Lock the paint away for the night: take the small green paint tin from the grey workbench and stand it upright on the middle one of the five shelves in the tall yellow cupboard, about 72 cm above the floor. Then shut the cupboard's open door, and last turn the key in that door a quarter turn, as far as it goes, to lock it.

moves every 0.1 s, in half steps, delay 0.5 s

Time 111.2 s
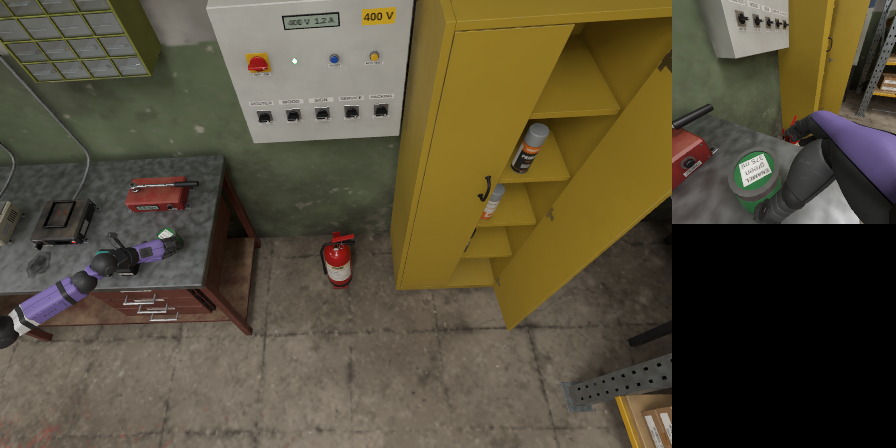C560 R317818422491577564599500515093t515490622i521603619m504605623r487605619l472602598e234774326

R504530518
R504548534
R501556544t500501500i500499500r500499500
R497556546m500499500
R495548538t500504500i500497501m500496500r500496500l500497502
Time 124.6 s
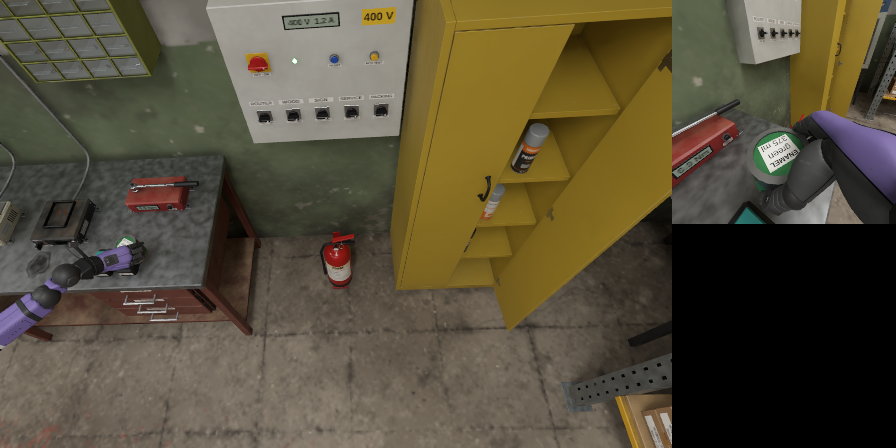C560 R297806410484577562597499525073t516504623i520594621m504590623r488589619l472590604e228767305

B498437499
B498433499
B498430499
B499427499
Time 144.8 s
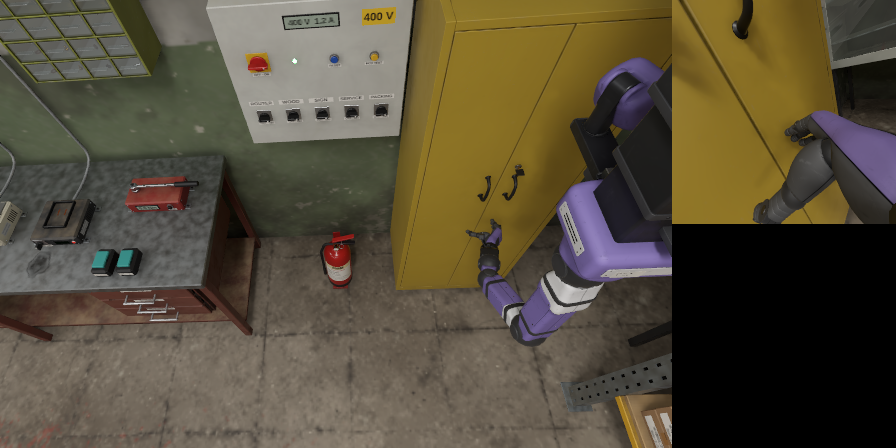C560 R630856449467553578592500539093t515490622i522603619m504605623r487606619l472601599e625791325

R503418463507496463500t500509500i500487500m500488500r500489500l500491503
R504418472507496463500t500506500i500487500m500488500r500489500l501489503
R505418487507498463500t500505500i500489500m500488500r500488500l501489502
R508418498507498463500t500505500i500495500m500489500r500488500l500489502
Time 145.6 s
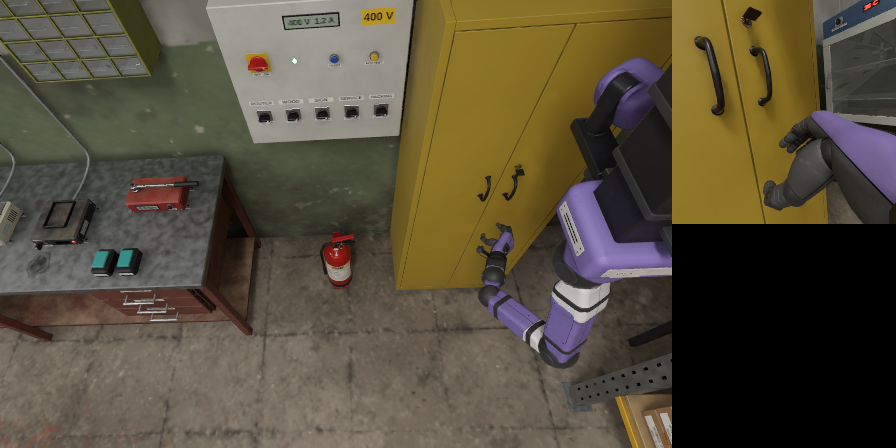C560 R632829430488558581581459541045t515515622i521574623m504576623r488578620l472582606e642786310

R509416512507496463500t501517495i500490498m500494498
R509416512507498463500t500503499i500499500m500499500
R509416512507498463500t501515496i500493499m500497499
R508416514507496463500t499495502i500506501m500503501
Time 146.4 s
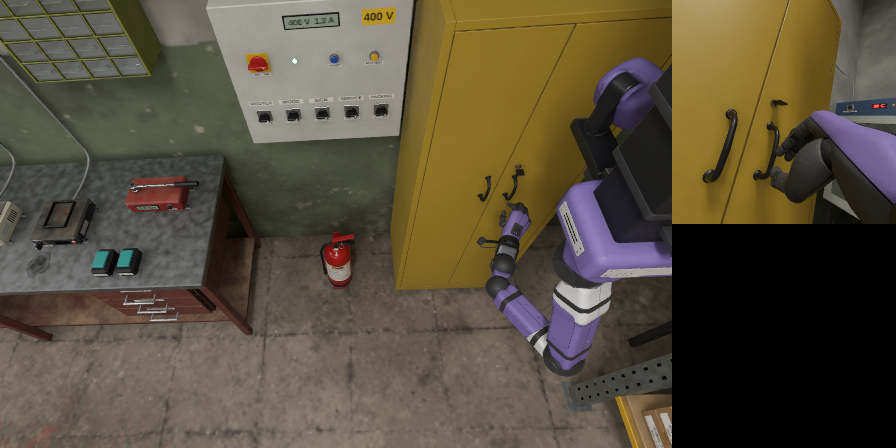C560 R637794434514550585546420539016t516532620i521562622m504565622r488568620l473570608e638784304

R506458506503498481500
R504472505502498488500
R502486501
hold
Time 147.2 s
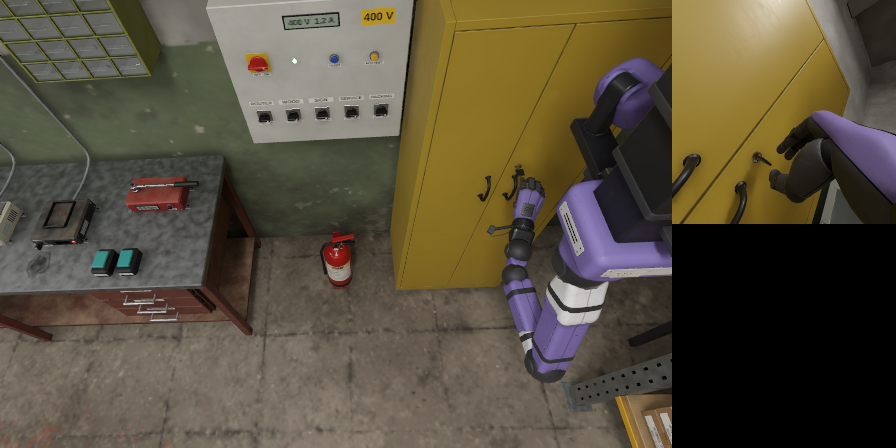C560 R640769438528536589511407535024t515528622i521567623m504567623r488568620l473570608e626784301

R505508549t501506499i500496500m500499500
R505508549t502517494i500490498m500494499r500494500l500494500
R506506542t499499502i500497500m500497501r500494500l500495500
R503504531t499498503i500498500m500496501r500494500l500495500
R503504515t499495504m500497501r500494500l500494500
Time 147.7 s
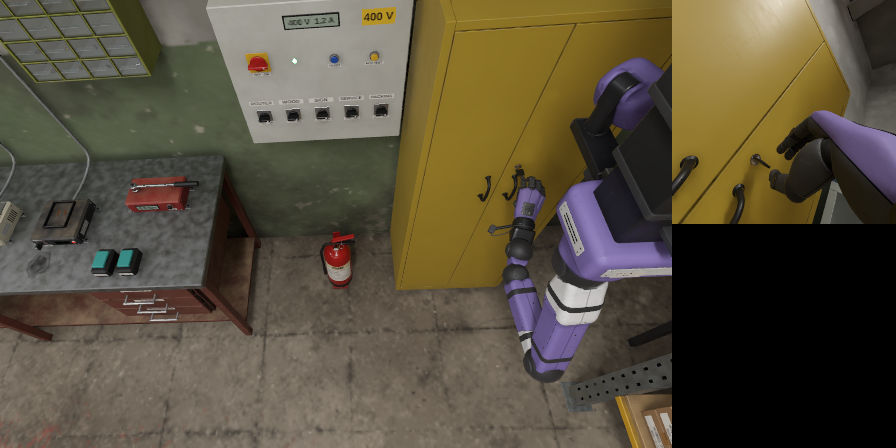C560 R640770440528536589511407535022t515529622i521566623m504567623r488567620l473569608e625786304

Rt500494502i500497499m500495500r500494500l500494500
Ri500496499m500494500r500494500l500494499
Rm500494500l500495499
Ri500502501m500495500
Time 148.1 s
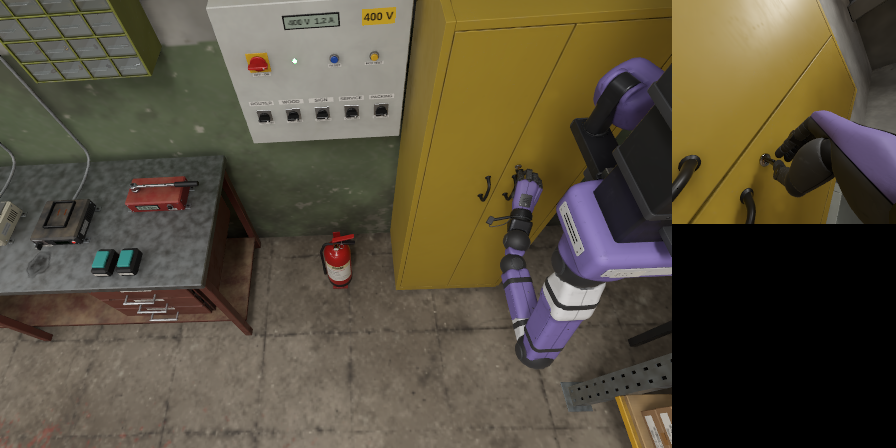C560 R641771449528535590511406533004t515541618i521559622m504562623r488560620l472563608e624788312

Rm500499500l500499500
R500502500i500498499
R500502500498500499500i500496499
R499502502498500495500i500498499
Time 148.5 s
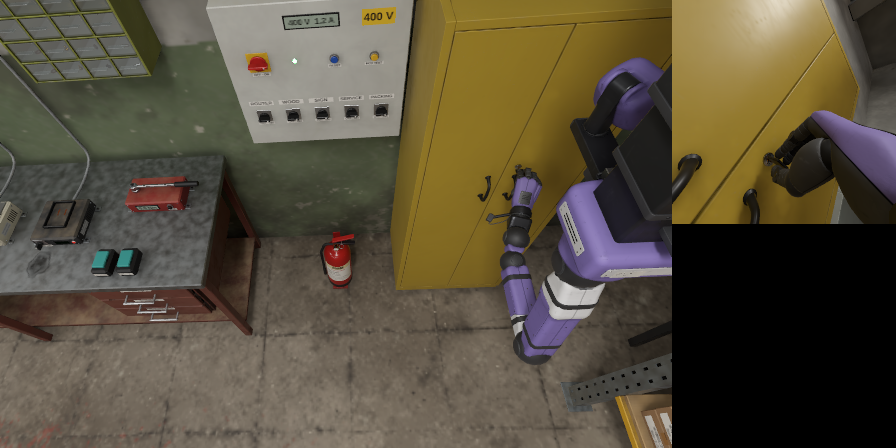C560 R641771451528535589511406533008t514533622i521556621m504556623r488553620l472555607e623789313

R499502502500500488500i500504501
R499502502500500479500t502516494i500501500m500494497r500502500l500501500
R499502502500500470500t504532485i499491497m500489495
R497502501502500464500t507541474i499481492m501485492
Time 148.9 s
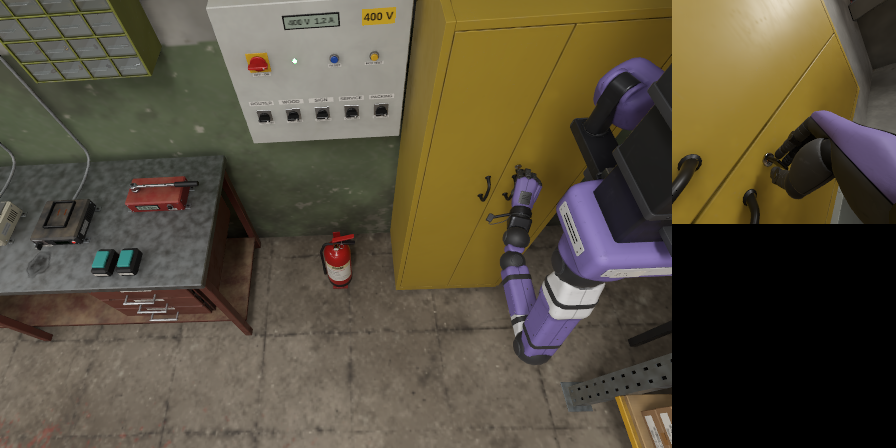C560 R641771451528535589510406534008t515532622i521555621m504556624r488552620l472554607e623789313

R497500501503500463500t506535477
R497500501502500460500i499481492m502485492r500499500
R497500501500500459500t505534477i499480492m504487493l500499500
R496500503500500459500m502488494
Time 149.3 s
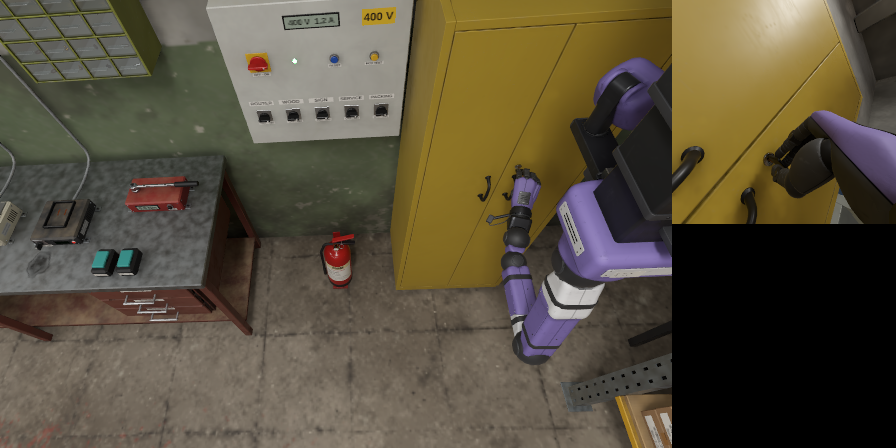C560 R641772451532532589498406534001t516540620i521557621m504555623r488553620l472555607e622789313

R496502503499500461500t503534477m500489494
R496500503500500459500
R496502503500500459500
R496502503500500459500t501533478i502479491m498491495
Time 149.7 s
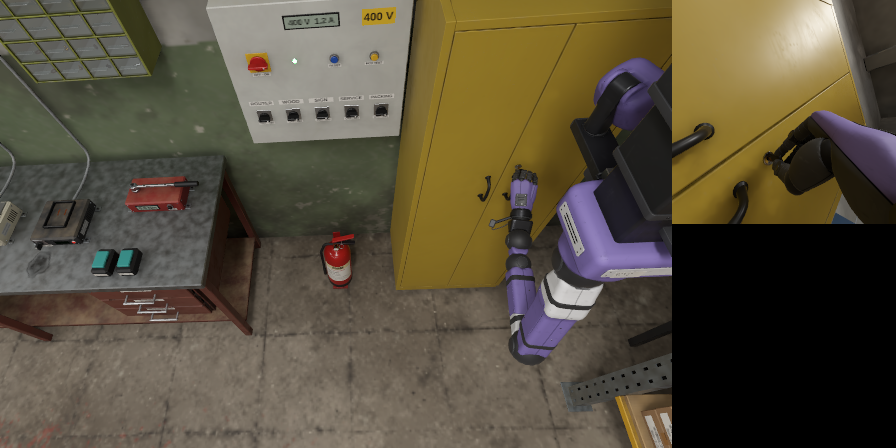C560 R642772451540521589472410533000t518541620i522557621m505551622r488553620l472555607e619789313

R496502503499500461500
R496502503499500461500
R495504504499500461500t499534478m502495498
R495504504500500459500
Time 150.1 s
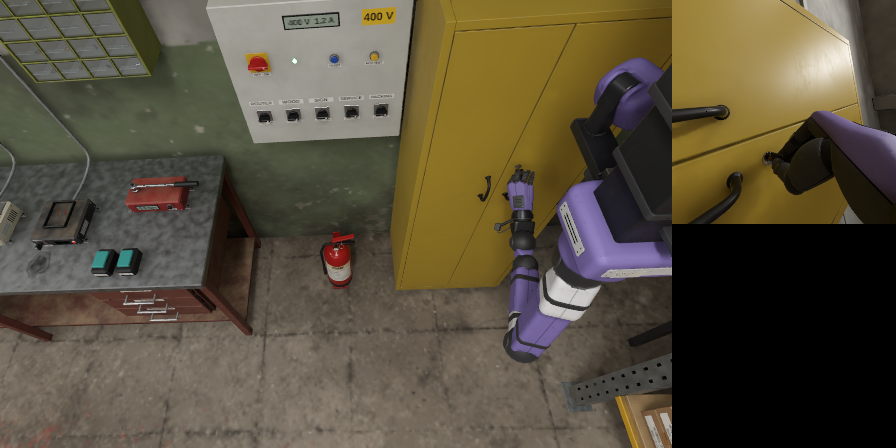C560 R642772451544508589448421533000t519542619i517557621m506550621r488553620l472554607e616789315

R495504504500500459500
R497504505497500460500t498535477i497480492
R497504505497500460500
R498504503497498460500
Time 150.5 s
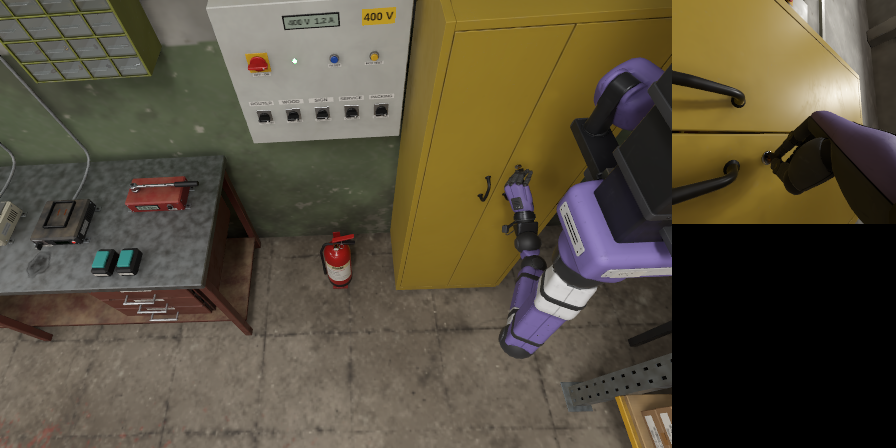C560 R642772451545495589428439533000t520541620i522556621m503548621r488553620l472554607e614790319

R498504503499498461500
R500504504500500459500
R500504504498500458500
R500504504497500460500
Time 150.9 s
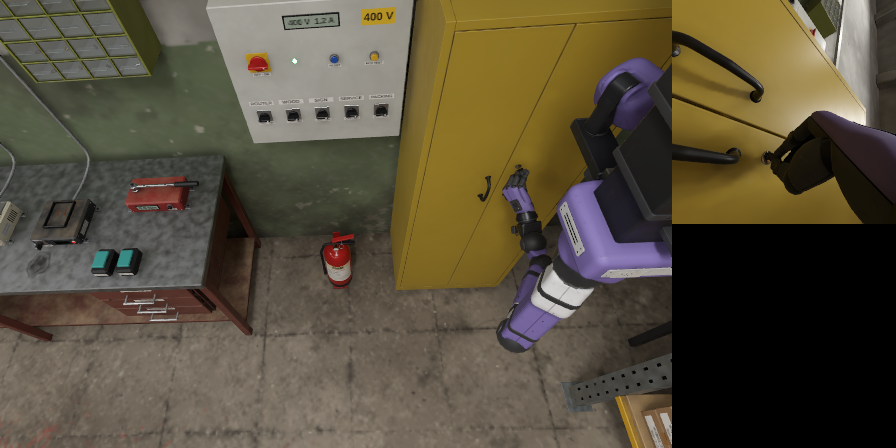C560 R642772451542480589413465533000t519541620i522556621m505549621r488553620l472554607e613790323

R500504504499500461500
R500504504499502465500t497535476m500495497
R500502504499502470500
R500502504498500478500
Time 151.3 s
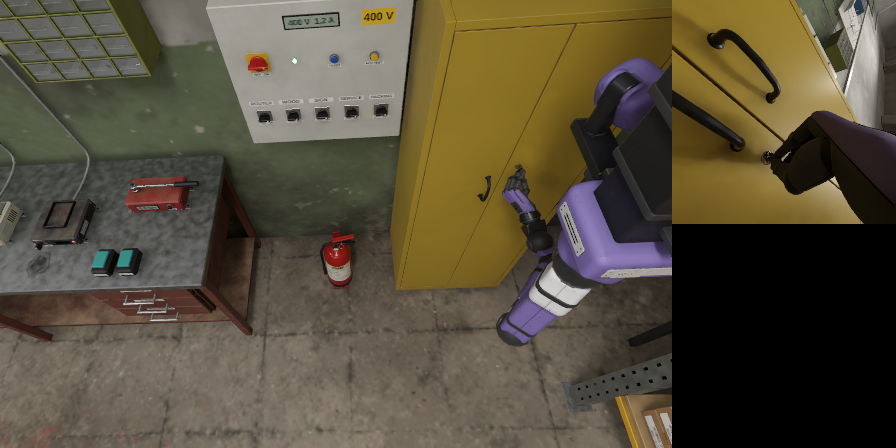C560 R642772450535470589406487533000t519541620i522556621m505549621r488553620l472554607e615791328

R500502504498500483500
hold
Rt496535477
hold
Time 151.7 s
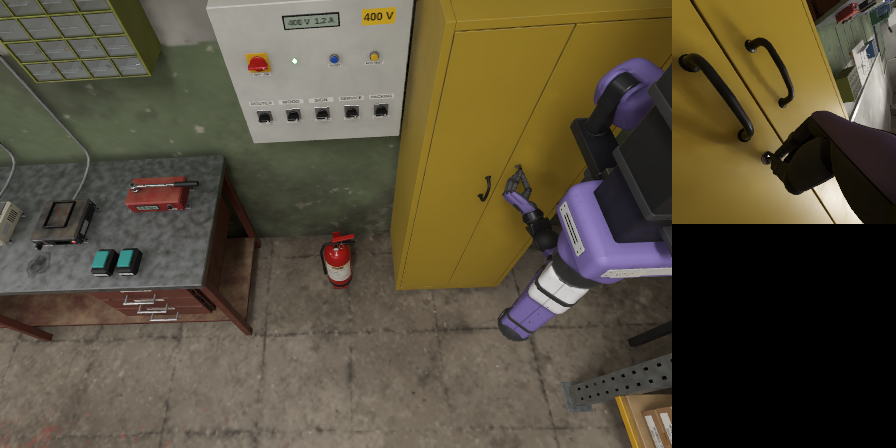C560 R642772450526462589407513533000t519541620i522556621m505550621r488553620l472554607e617792331

hold
R499500502500500500500
hold
hold
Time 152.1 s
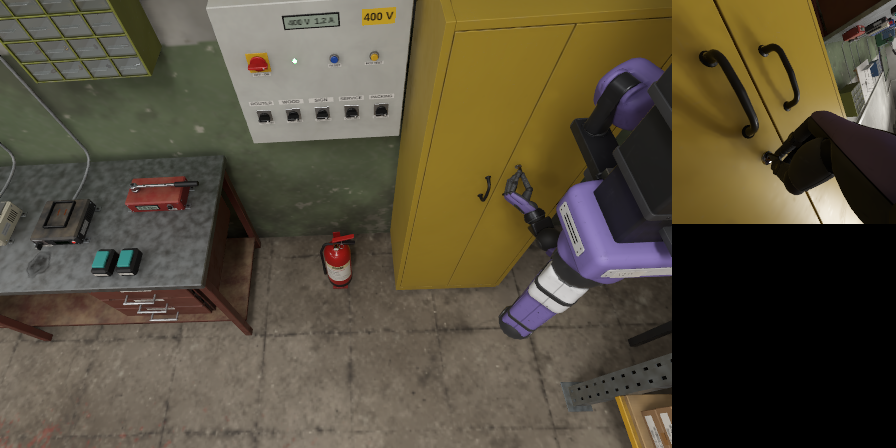C560 R642772451524460589407518533000t519541620i522556621m505550621r488553620l472554607e617792332

hold
R500500500500500500500
hold
hold
Rt495535477m500494498
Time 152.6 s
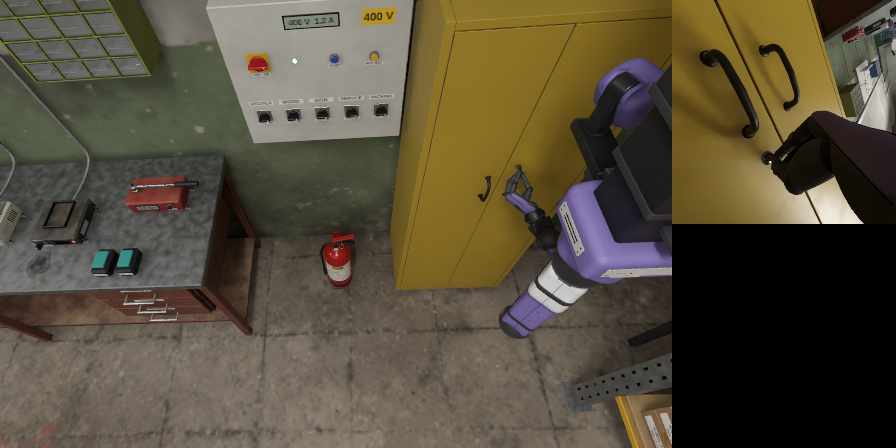C560 R642772450523460589407518533000t518541620i522556621m505550621r488553620l472554607e618792332

Rt496526485i498486494m500496498
Rt498508497i499496499m500499500
Rt500499500i501501500m500501500r500501500l500501500
Rt500498500i501502501m500502500r500503500l500503500
Rt500497499i501502500m500503499r500504500l500504501
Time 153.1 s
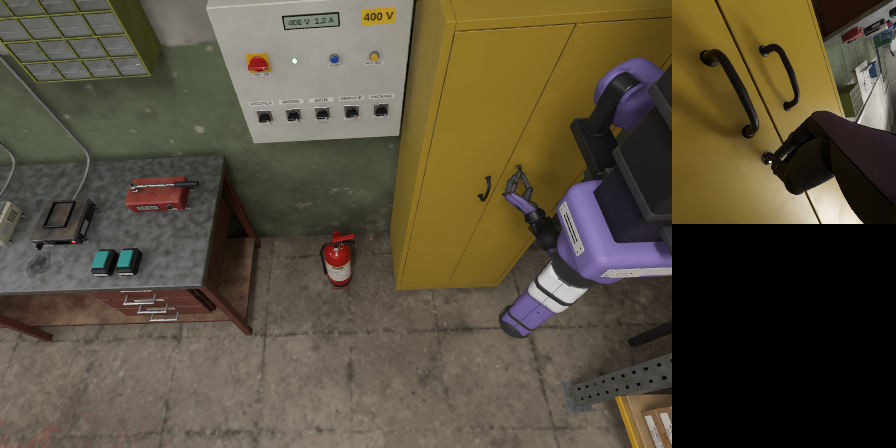C560 R642772450523460589407518533000t518541620i522556621m505551622r488553620l472554607e618792332

Rt499496500i500504501m500505500r500506500l500506501
Rt497495501m500507501r500507500l500507501
Rt497497501
R500500496t497495501i500504500m499508500r500507500l502503500
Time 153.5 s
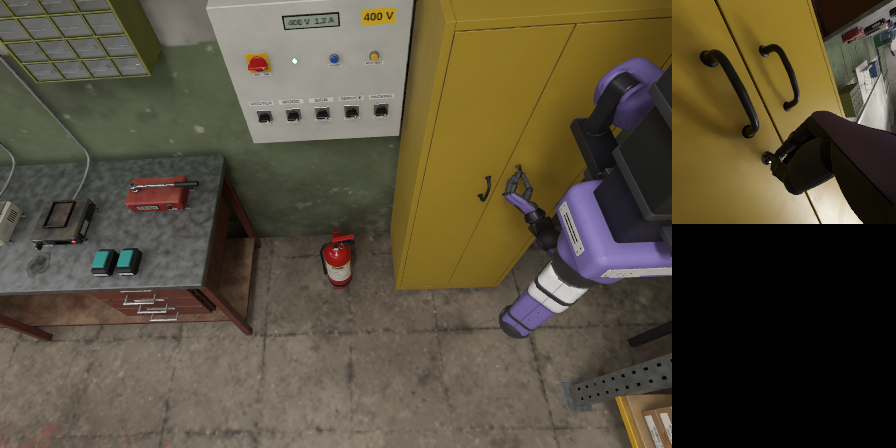C560 R642772450523460589407518533001t519539621i521558622m505552622r488554620l472555607e618792332

R497500480498502503500t498488501i500512500m499514500r500509499l500513500
R496500461497502505500t499480500i499518500m499520500r500520500l499516499
R496500445497500517500t500475500i500525499m500523500r500519501l499524496
R501498441501500528500t500473500i500526497m500526500r500528500l499520495
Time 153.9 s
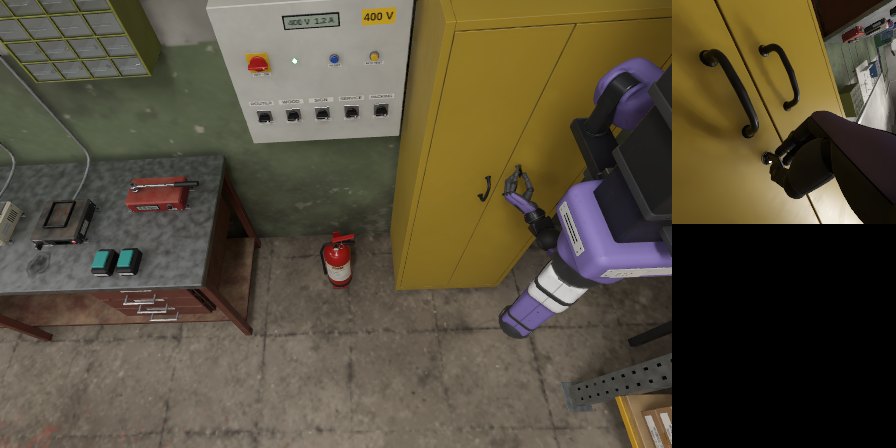C560 R642772450523460589407518533012t516534621i521562623m505560623r488562620l472563608e618792332

R499498449500500537500t500474500i500524496m500526500r500526499l500518494
R497498460499500538500l501511495
R499498465500500541500r500509499l501508496
R499498465500500541500l500506497
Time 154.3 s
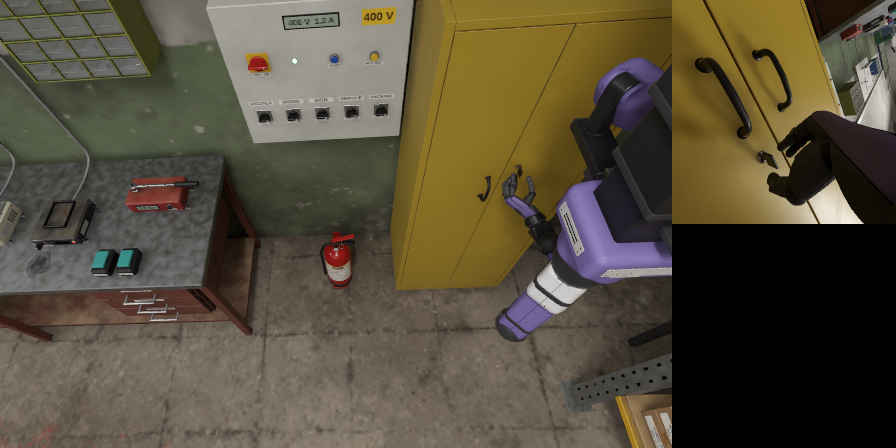C560 R642772442527463589406511533057t515511622i521584623m504583623r488582620l472584606e613791328

R499498465500500541500
R501496466499500538500
R499498470499502534500
R498498474500502530500
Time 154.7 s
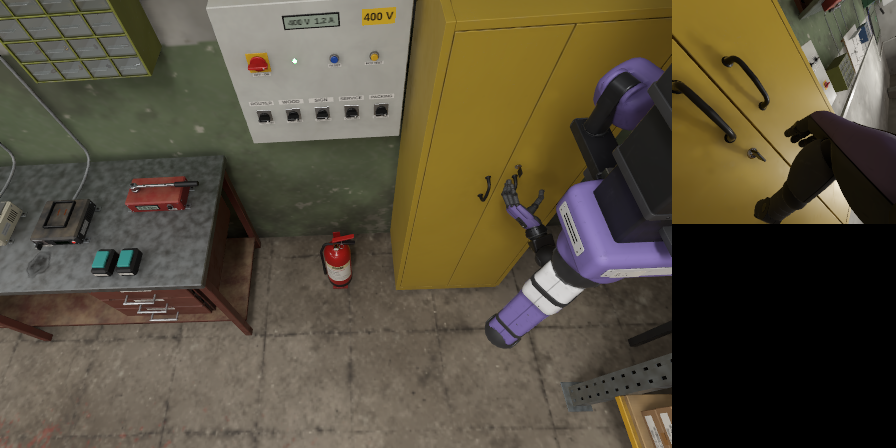C560 R642772435535471589406489533093t515491622i521603619m504605623r487605619l472598600e603789324

R499498481500500521500
R501498489499500513500
R500500496501500507500
hold
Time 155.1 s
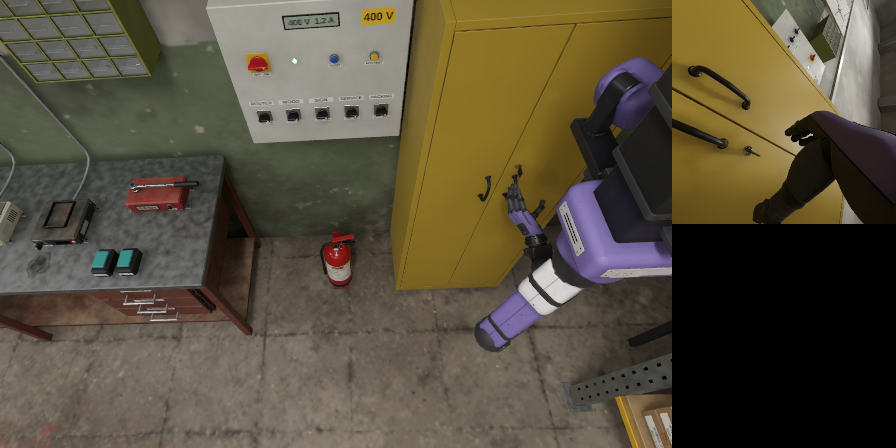C560 R642772428542482589413464534093t515490622i521603619m504605623r487605619l472602598e594786321

hold
hold
hold
hold
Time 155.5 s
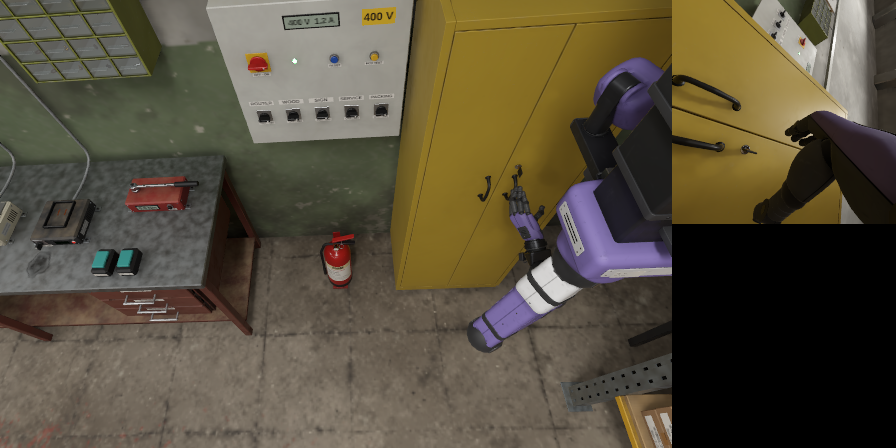C560 R641772425543487589417455534093t515490622i521603619m504605623r487605619l472602598e590785321

hold
hold
hold
hold
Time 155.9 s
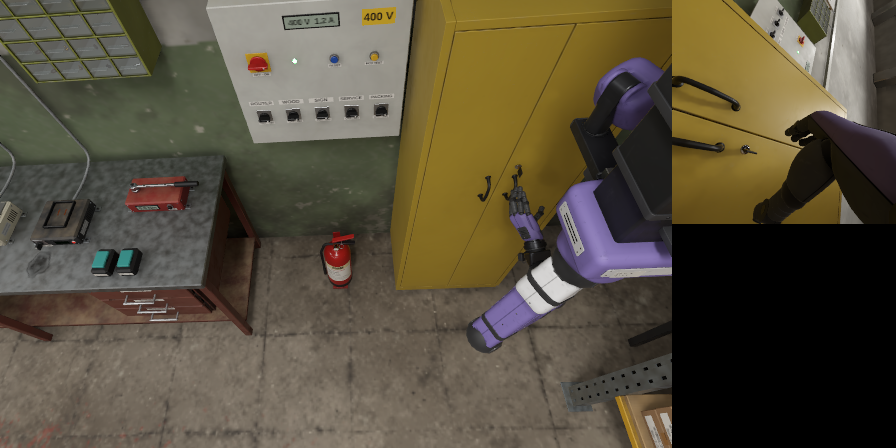C560 R641772425544487589418454534093t515490622i521603619m504605623r487605619l472602598e590785321

hold
hold
hold
hold
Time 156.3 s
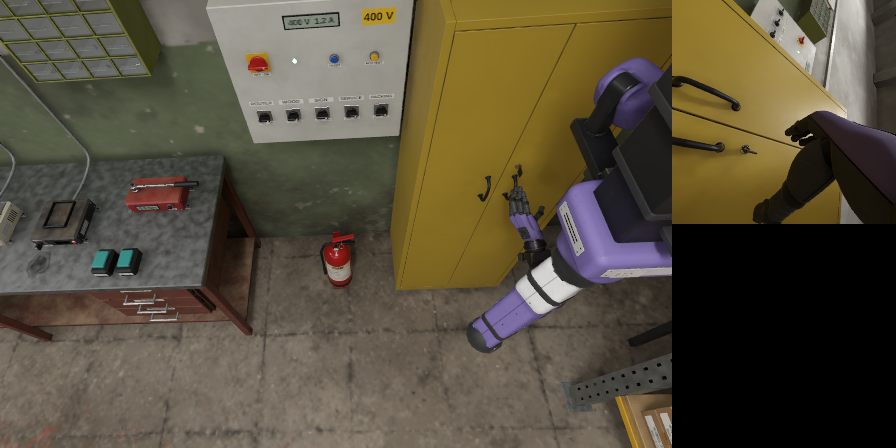C560 R641772425544487589418455534093t515490622i521603619m504605623r487605619l472602598e590785321

done
